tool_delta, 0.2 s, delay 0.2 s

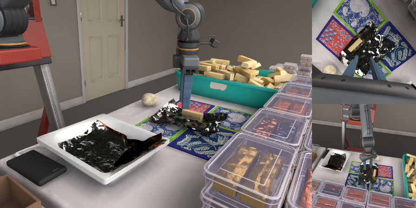R 107 271 774, 2 100 8, 5 8 -100, 45. Camera 352, 1 34 94, 100 -4 0

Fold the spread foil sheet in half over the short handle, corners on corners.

R467446498508498514455
